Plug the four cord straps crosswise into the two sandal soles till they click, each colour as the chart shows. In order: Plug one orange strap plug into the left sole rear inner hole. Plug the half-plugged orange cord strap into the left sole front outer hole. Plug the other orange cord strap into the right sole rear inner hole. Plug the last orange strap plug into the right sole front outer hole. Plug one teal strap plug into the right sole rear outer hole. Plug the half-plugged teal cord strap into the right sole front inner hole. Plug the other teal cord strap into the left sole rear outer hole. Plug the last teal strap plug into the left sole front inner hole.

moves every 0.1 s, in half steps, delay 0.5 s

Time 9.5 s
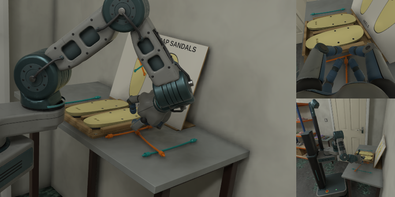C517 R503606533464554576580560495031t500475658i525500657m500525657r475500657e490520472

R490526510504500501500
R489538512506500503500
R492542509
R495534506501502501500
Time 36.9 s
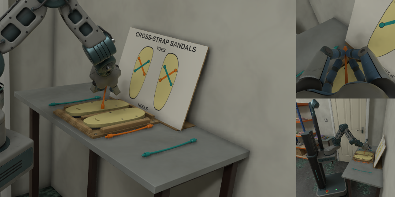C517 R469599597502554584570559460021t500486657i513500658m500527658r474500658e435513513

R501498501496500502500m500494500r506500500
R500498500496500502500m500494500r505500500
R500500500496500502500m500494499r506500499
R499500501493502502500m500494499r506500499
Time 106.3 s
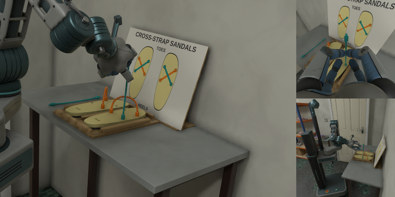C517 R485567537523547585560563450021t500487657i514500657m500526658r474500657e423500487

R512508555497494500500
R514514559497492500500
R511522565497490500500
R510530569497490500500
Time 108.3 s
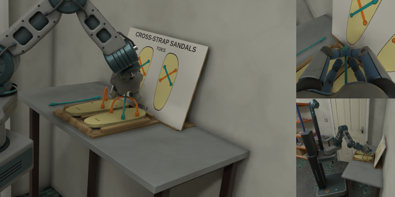C517 R489597581501554584570560461021t500487657i514500657m500526658r474500657e448515504

R499500499497500500500m500495500r505500500
R500500497496500502500m500495500r505500500
R499500499496500502500m500495500r505500500
R501500499494500500500m500494500r505500500
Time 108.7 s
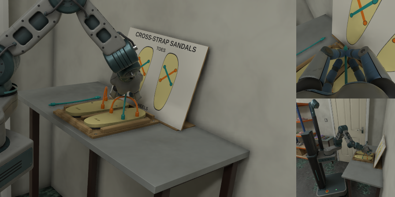C517 R489597581501554584570559461018t500487657i513500657m500524658r476500658e448515504

R501500499493502502500m500494500r505500500
R500500497486502503500m500495500r505500500
R498500493476502505500t500509496i486500493m500489494r511500494
R500500489468504505500t500516492i476500486m500480487r520500487
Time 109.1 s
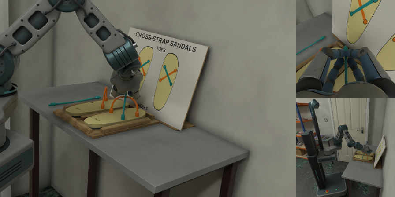C517 R489597580501557582570559459012t500487658i513500658m500519658r482500658e447514504

R499500486459508506500
R498502487455508507500t500512493i481500489m500486491r514500491
R500502489454508506500t500510495i483500491m500488493r511500493
R501502490452508505500t500509495i485500492m500490494r510500494
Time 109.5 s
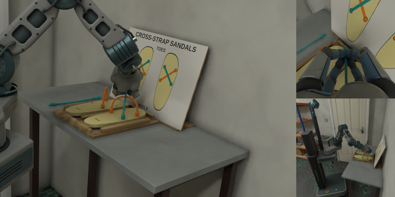C517 R489598580501563578568557454006t500488658i513500658m500513658r487500658e445513505

R498502490453508503500t500509496i486500493m500491495r509500495
R497502492453508503500t500508496i487500493m500492495r508500495
R498504493452508502500
R500504494452508502500i488500494r507500496
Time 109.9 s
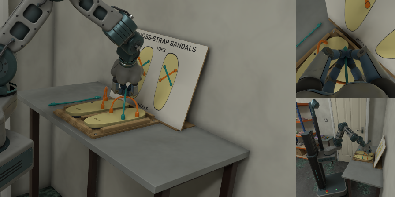C517 R489599576500583556563544436004t500488657i512500658m500511657r489500656e439508509

R498504493453508500500m500492496
R498504493456508500500
R497506494462506500500i487500494
R497506497473504500500
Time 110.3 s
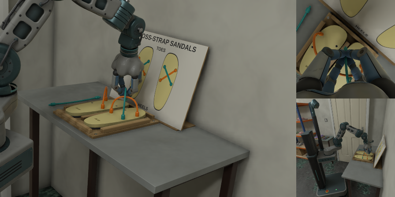C517 R489599573500597526558521421004t500488657i512500658m500512657r488500656e436509516

hold
Ri488500494
R500500500t500507497
hold
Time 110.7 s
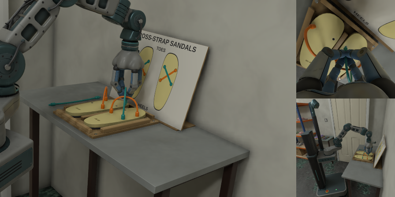C517 R488600571500600495553496415004t500488657i512500658m500512657r488500656e437513527

Rm500493496
hold
R501502499i489500495m500494496r506500497
R503510500t500506497
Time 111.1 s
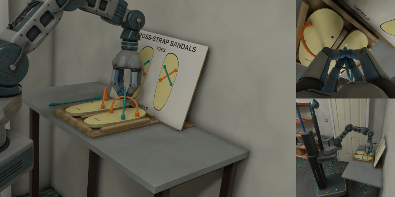C517 R488600571500599487552489415004t500488657i512500658m500512657r488500656e438517532

R503518503i490500495r505500497
R503518503m500494497
R501512499
R500508494i489500495r506500497
R500506494m500493497
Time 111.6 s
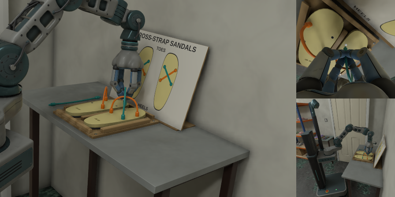C517 R488601571500599486552489415004t500488657i512500658m500512657r488500656e438517532

R500506497t500507497
hold
hold
R500500500t500506497i490500495m500494497
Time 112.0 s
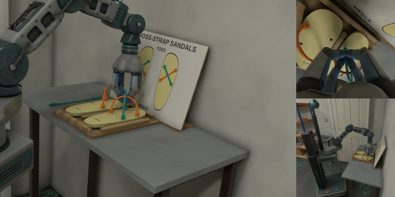C517 R489604571500599486552488415005t500488657i512500658m500512657r488500656e439518533

R500498503m500495497r505500497
R500500500i491500495
R500504497t500505498i491500496r504500498
R500506494
R498508496t500506497i490500495
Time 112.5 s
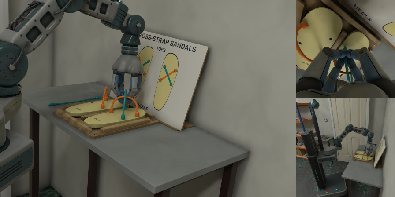C517 R489604570500599487552489415004t500489658i512500658m500512657r488500656e439518533

hold
Ri491500495
hold
Ri490500495m500494497r505500497
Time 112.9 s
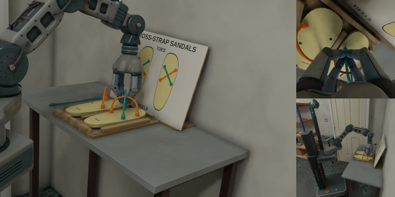C517 R489604570500599486552489415005t500489658i512500658m500512657r488500656e439518533

Ri489500495r506500497
R502506504497500500500t500512493i480500489m500485491r515500491
R503508514494500500500t500520488i469500479m500474482r526500483
R503512517494500500500t500524484i463500473m500468476r531500477
R502516510r531500477
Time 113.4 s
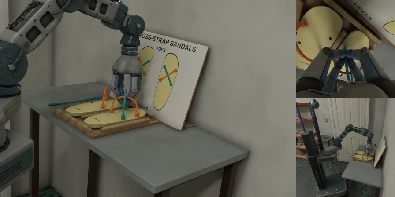C517 R488605570500599486552489415005t500489657i512500658m500512657r488500656e439517532

R500518503497500500500t500524484i464500473m500468476
R501522501
R500526503
R499526501t500523485i465500474m500469478r530500478
R500524500m500469477
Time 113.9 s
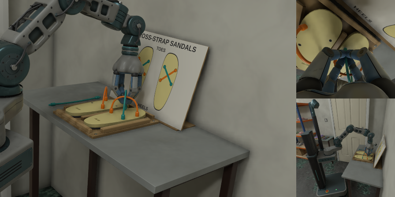C517 R489605572500599484552486416003t500489657i511500658m500511656r489500656e440520535

R500530500t500520488i469500479m500474482r525500483
R500530500t500516491i475500484m500479487r520500488
Rt500504498i492500496m500495498r504500498
R500522500
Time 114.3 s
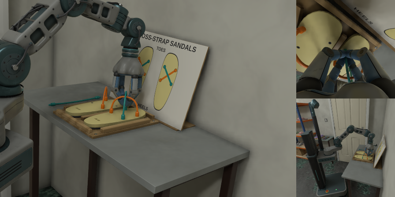C517 R489608572500599483552485416003t500489657i511500658m500511656r489500656e441521536

R500510500
R500504500
R500506500t500505498
Rt500506497i490500495m500493496r506500497
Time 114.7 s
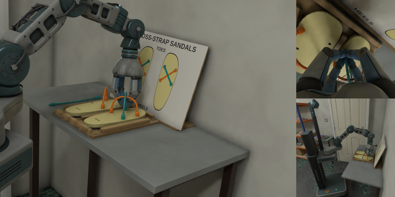C517 R489608572500599483551486415003t500489657i511500658m500511656r489500656e441521536

Rt500507497i488500494m500492496r507500496
Ri487500494m500491495r509500496
Rt500507496i487500493
R500508500t500502498i493500496m500496497r503500498
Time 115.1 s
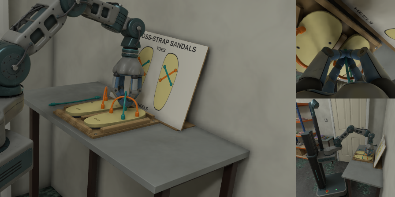C517 R489607572500599483552485416004t500489657i512500657m500512656r488500656e441521536

R500506500t500493500i505500499m500506500r494500500
R500504500500498500500t500487500i513500500m500513501r487500501
R500502500t500486501i515500501m500514502r486500502
R500496503503500500500t500492501m500510502r490500502
R500494503504500498500i505500501m500504501
R503494506504500498500i501500500m500501500r499500500
R503492508507500498500
R502490513510500498500
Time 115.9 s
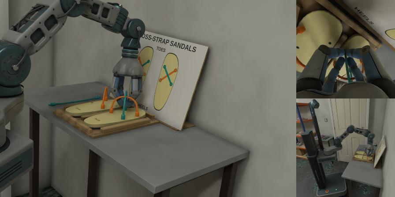C517 R489608572500599483552485416020t500480657i518500657m500519656r482500656e441521536

R502484515513500498500
R503470514518500495500
R503456511525500493500
R490442523539506487500
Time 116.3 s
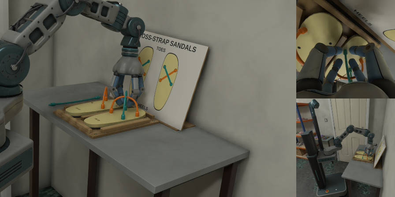C517 R489606573501599485552487416031t500475657i526500658m500525658r475500657e440520535

R473440543549512483500
R450462566549522480500e415468462
R434488580545530481500
R423508586539532484500
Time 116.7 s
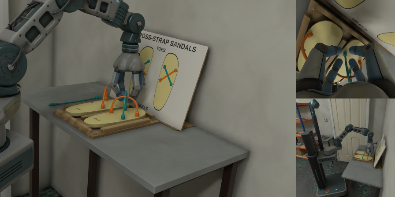C517 R490602576504600496552495415031t500475657i526500657m500525657r475500657e438517532

R423516584538534483500
R422530578539536479500
R421542574540534474500
R426550562543532469500
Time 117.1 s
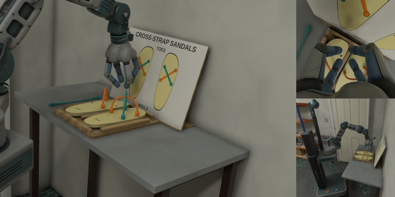C517 R483592587518595527542517411031t500475657i526500657m500525657r475500657e426509522

R437554548543528466500
R450546533536520470500
R465534523525512479500
R485518510512506487500
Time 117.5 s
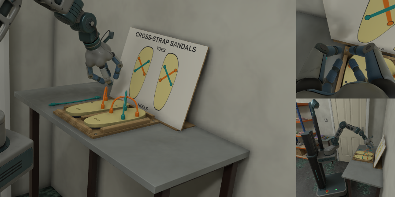C517 R468596605538581545524539411031t500475657i526500657m500525657r475500657e409508523

R494508503
hold
hold
R505518510503500497500
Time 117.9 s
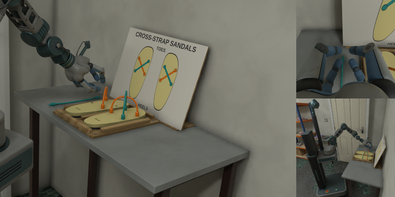C517 R456605615560557556518558421031t500475657i526500657m500525657r475500657e395518532

R511536518505500494500
R512544517504500496500
R507540510503500497500
R503528503
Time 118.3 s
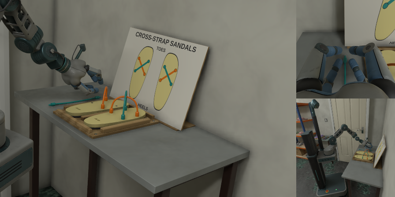C517 R455607616563553556519560422031t500475657i526500657m500525657r475500657e392522535

R500520500
R500514500
R499516499
R499516499
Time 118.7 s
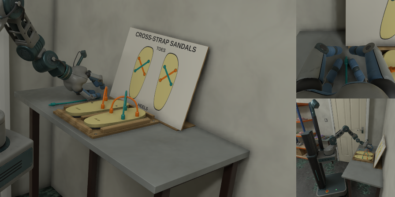C517 R457613619565550558521561424031t500475657i526500657m500525657r475500657e393527540

Rm500504502r496500502
hold
Rm500505502r495500502
Rm500506502r494500502
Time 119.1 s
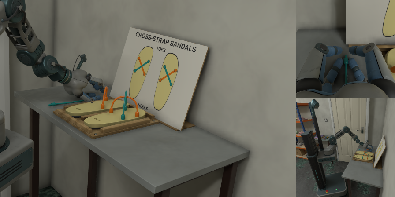C517 R457616619565548558521562424029t500475657i526500657m500523656r477500656e393531542

Rm500507503r493500503
Rt500507500i494500500m500494500r506500500
hold
Ri493500500m500494500r506500500
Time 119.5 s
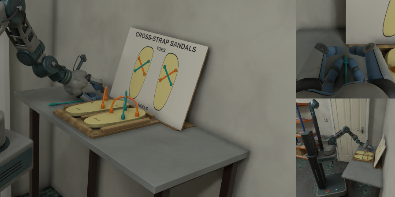C517 R457616619565549558521562424028t500475657i526500657m500522656r478500656e394531542

Rm500494500r506500500
Rm500494500r506500500
Rm500494500r506500500
hold
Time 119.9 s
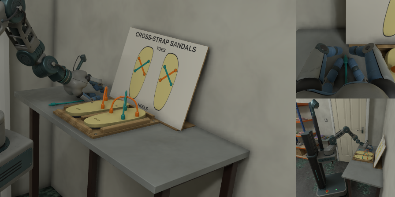C517 R457617619565549558521562424023t500478658i523500657m500520656r480500656e393531542

hold
hold
hold
Rm500493497r507500497
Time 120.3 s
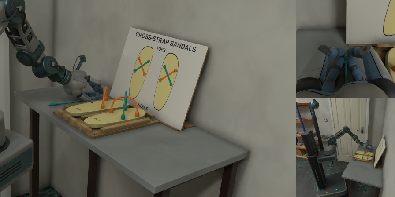C517 R457617619565549558521562424017t500482657i518500657m500518658r482500658e393531542

Rm500490495r510500495
Rm500487494r513500494
Rm500486493r514500493
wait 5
R503508500
R501506499
R501504499
R501502499
R503498500
R503494500
R500486500
R499478499499500501500
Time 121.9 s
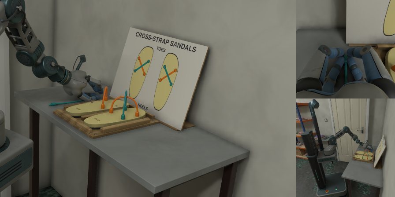C517 R457617619565549558521562424016t500482657i518500657m500517659r483500659e393531542

R501464501489500512500
R504450501478498523500
R507434495462490530500
R505432486449476526500
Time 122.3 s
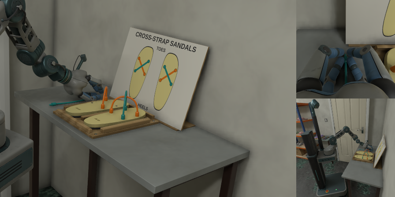C517 R457616619565549558521562424016t500482657i518500657m500517659r483500659e393530541

R500450473448456509500
R500476462454440493500
R500492456460432482500e513476466
R501496455462430479500
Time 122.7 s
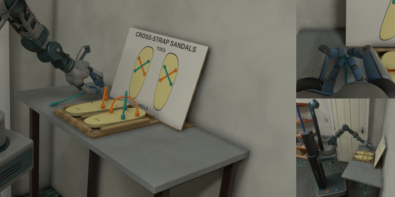C517 R457608619559562552516555418016t500482657i518500657m500517659r483500659e395523538

R497496456465430479500
R501496457467432477500
R500496459466432474500
R497496459466432472500
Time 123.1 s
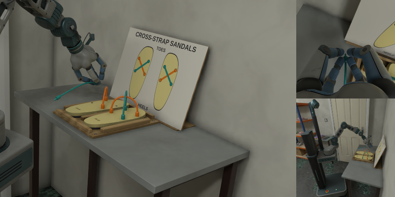C517 R457600612542580543543524413016t500482657i518500657m500517659r483500659e401512530

R497496459466432469500
R497498459466434469500
R494500462466434469500
R494504465465436467500
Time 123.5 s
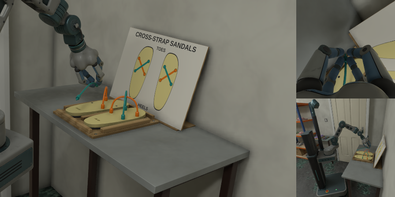C517 R457599603535584542582494443016t500482657i518500657m500517659r483500659e402507523

R495510468463436466500
R495514470462438465500
R492518473460440463500
R491522475458442463500
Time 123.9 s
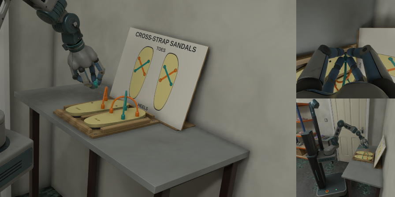C517 R456598594534586538594466493016t500482657i518500657m500517659r483500659e401504519

R491524478456444465500
R492522479459448468500
R494516483466460474500
R495512487475472483500
